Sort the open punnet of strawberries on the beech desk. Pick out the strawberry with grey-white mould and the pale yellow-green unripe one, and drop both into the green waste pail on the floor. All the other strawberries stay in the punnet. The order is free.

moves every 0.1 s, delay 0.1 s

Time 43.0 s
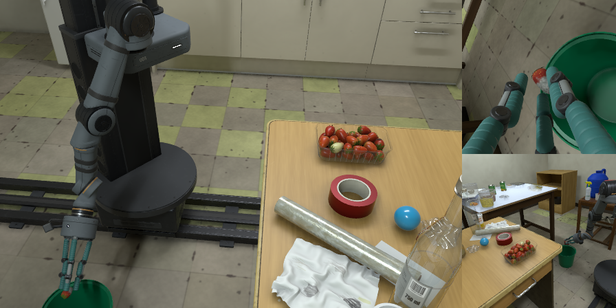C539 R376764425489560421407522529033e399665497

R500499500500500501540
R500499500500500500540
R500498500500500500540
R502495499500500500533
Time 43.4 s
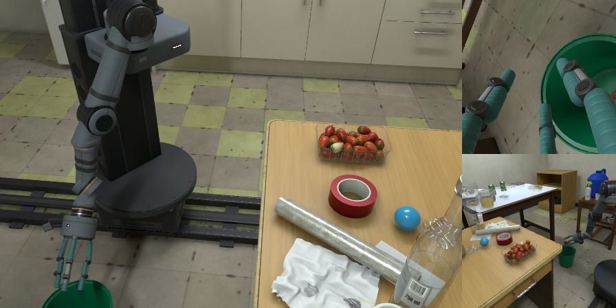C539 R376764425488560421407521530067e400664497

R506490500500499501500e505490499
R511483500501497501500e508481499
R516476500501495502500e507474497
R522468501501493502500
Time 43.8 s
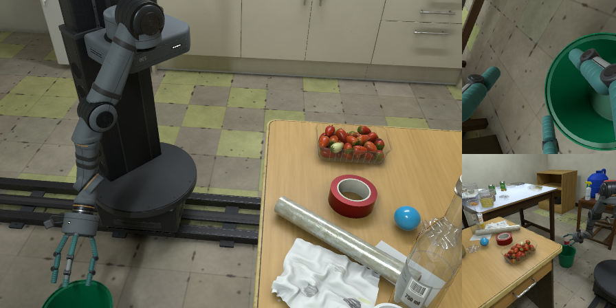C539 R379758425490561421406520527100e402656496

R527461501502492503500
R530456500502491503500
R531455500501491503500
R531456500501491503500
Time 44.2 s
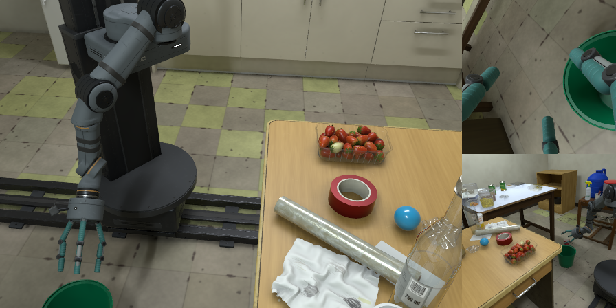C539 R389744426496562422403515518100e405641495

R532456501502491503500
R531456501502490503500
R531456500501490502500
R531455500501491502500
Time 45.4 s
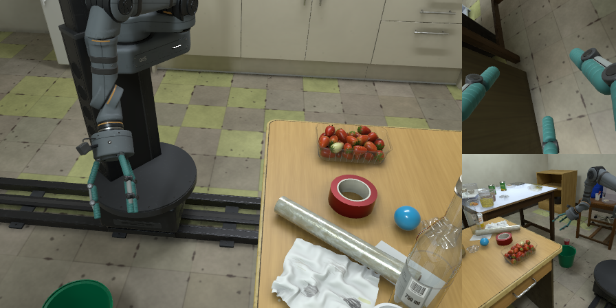C539 R428686427516569429402502479100e425580497

R531455501502490503500
R531456500502490503500
R531456501502491503500
R531455501502491503500
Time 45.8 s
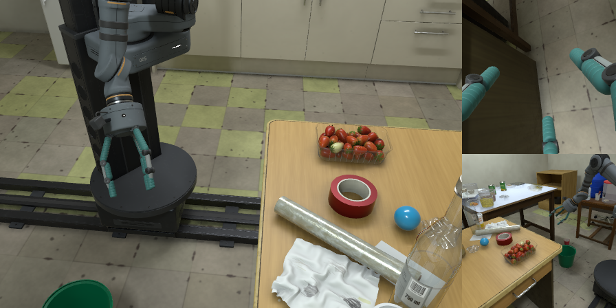C539 R443664428523572435407497465100e438558505

R531455501502491503500
R530456500502490502500
R531456500502490502500
R528459501502491502500
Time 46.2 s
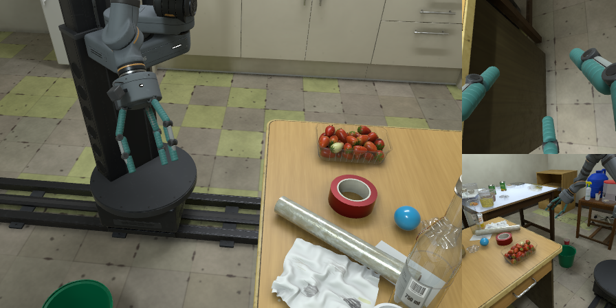C539 R456645429528575440412494452100e446543511

R526463501502492502500
R520470500501493502500
R515477500501495501500
R510485499501497500500
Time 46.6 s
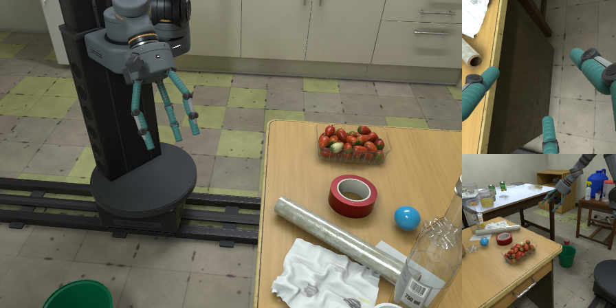C539 R465632429530577444417492444100e449536515

R504493499
hold
hold
B501501502
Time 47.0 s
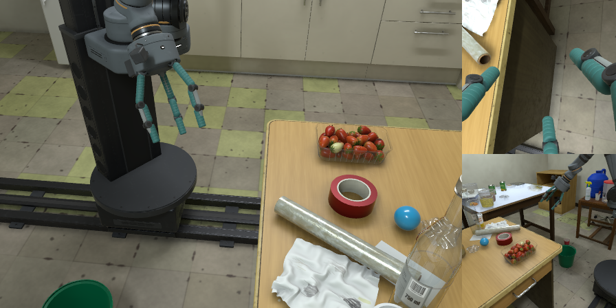C539 R468628429531578446419492442100e449535516

B506505510
R501500500 B515511525
B525519542
B532525556
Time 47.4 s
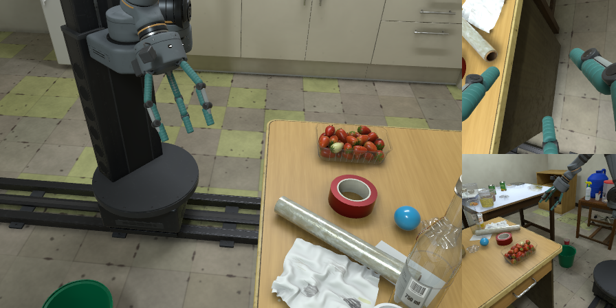C539 R479628431535578447422493438100e459535518

B539528564
B543527568
B543524566
B539520560
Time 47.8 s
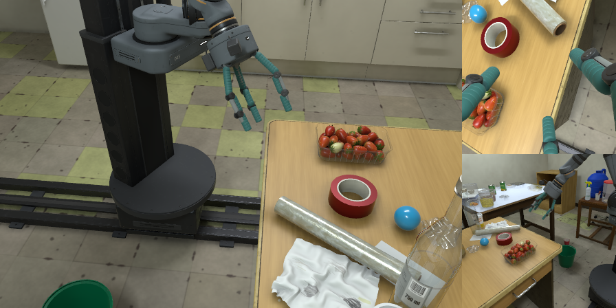C539 R526628445544578455435493424100e490535526

B533515550
B524509536
B512504518
hold
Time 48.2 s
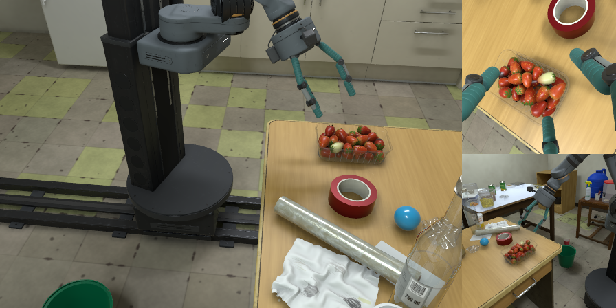C539 R555628457549578460445492417100e505535531

hold
hold
hold
hold
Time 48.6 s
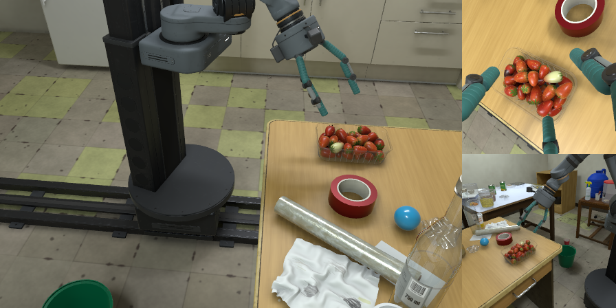C539 R555628457550578461446493416100e505535532

hold
hold
Re502503503
hold
Re503507506
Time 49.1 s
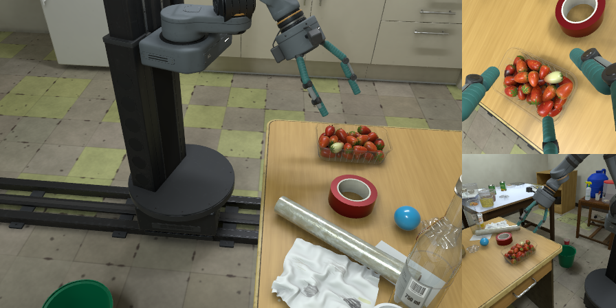C539 R555628457550578461446493416100e506536532

hold
Re501509507
hold
hold
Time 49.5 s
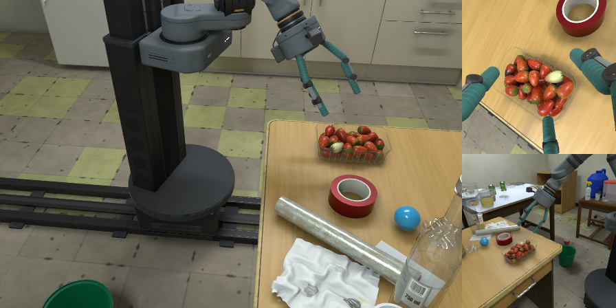C539 R556628457550578461446493416100e506538534

hold
hold
hold
hold
hold
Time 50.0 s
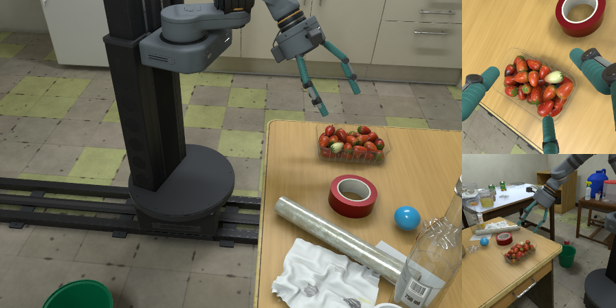C539 R555628458550578461446493416100e507539535

R502502500501504500460
R504504499503508500460
R505506498505511500460
R505508497506514500460e508514507
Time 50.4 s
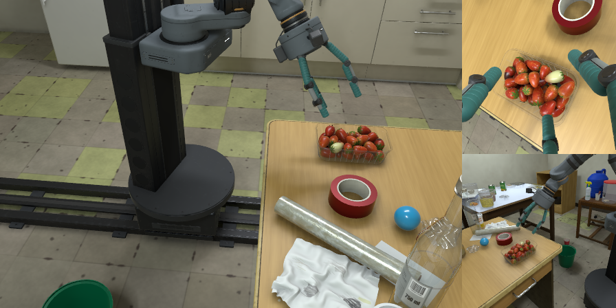C539 R557629457547579460440495420091e508539535

R506509498506516500460
R505509500506518500500
R505510496507519500500e512512502
R505511496507517500500e511516500
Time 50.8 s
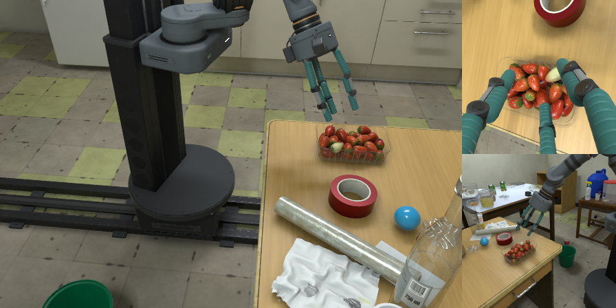C539 R559633456537583458422503437056e512542535

R502506501504512501500e509508498
R501504498503508501500e506502498
R504504498503506500500
R506502501502504499500
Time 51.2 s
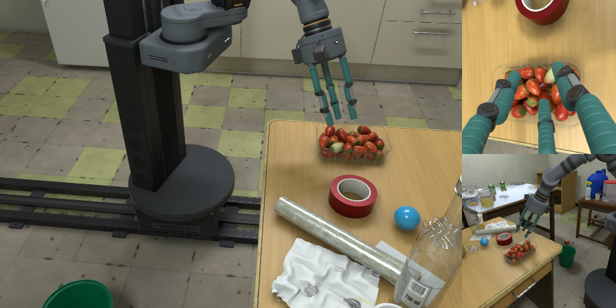C539 R560636455529586458413506451047e515546535

R501503501502504500500
R498504499502505500500
R499503499502505500500
R500505500502508501500
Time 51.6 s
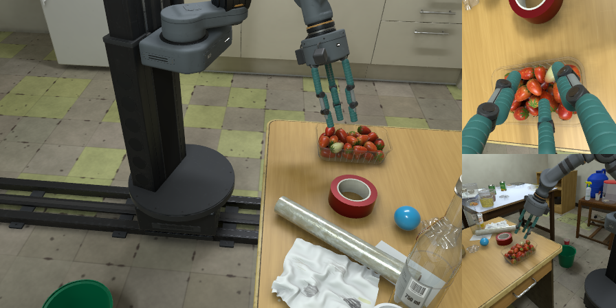C539 R561637455527587459410508458047e517547533

R501508499504513501500
R502511499506518502500e502603503
R502510499506520502500e508580495
R499516499506522502500e514558491
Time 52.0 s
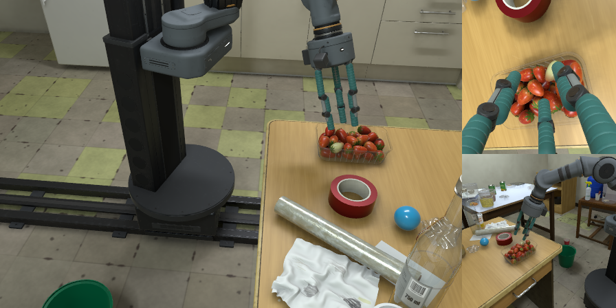C539 R562638454520590462404511475048e519569533

R497524500506520502500e514541491
R501516499504513501500e511517493
R501508498502507500500e507507494
R500507499501504500500
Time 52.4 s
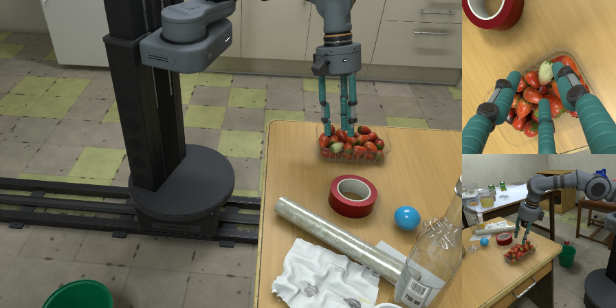C539 R562645454511593465401510497048e523580530

hold
hold
hold
hold
hold
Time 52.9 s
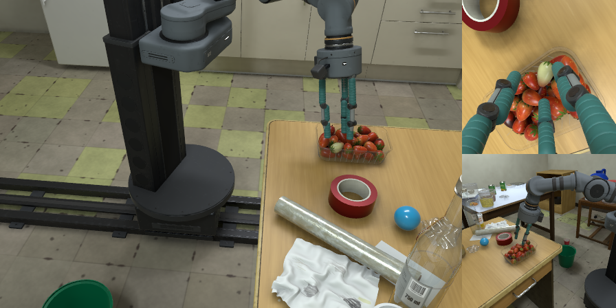C539 R562646454510593465401510499048e524582530

R500505498501500499500
R500510496
R500512495
R501511495
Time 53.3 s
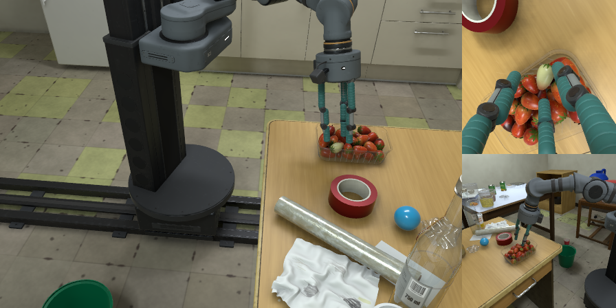C539 R562649453511594466401511499047e523583529

R501509496e501510497
R501509497e500510499
R501506499e500507500
R501503499
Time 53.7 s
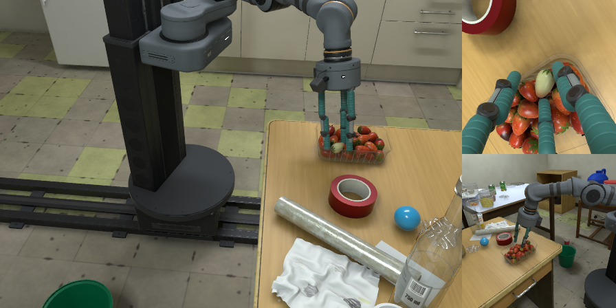C539 R562653451511594466401511499048e524586527

hold
hold
hold
R500501500500499500490
R500501500500499500490
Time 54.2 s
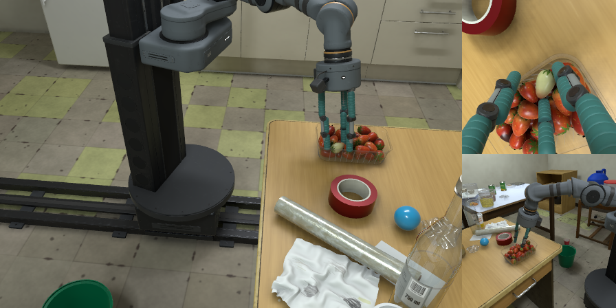C539 R562653451511593466401511499048e524587527

R500501500500500500490
R500502500500500500476
hold
hold
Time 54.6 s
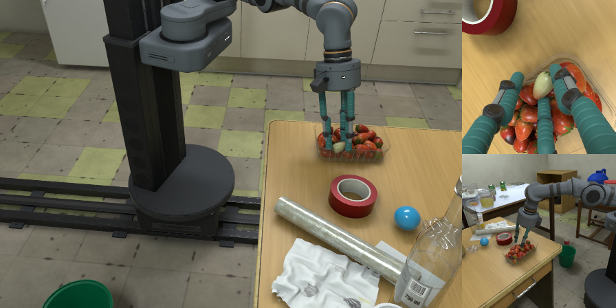C539 R562653451511593466401512499039e524587527

hold
hold
R499500500
R499498500
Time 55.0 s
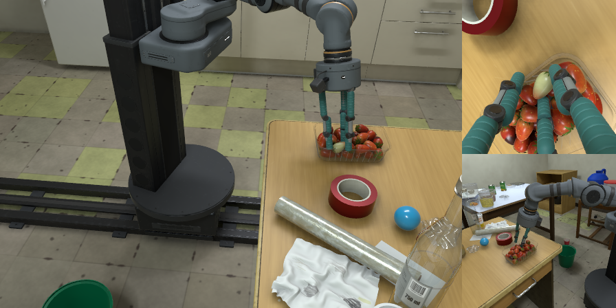C539 R562653451511593466401512499038e524587527

R500493500
R500486500
R500477500500500500500
R499471499
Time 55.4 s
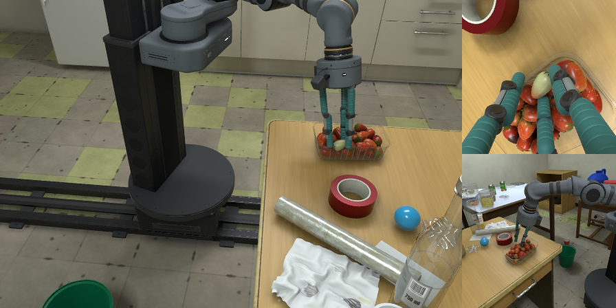C539 R562649451511593466401511499028e524583527

R500467499
R501465500
R500466501500500500494e502484498
R500471500
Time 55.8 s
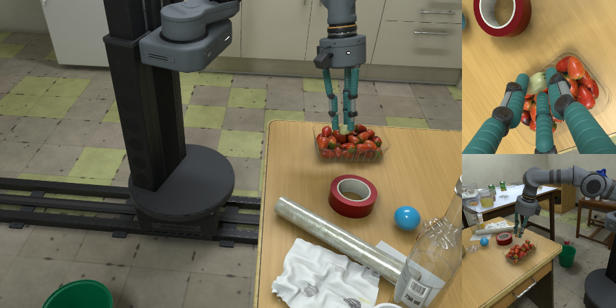C539 R562636451511593466401511499026e525576527

R500483499
hold
R500500500
hold
